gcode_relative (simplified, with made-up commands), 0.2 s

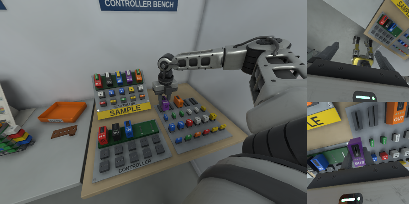R 441 -357 117, 0 -1 -100, -31 -95 1, 31. L 364 174 472, 0 0 -100, 0 -100 0, 110. Base. Head -36 38. Camera 110 -50 475, 64 -46 -62, -58 -81 0

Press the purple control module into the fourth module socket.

T1 G91 G1 X-2.2 Y46.0 Z-0.3 A0.0 B0.0 C0.0 S0.8
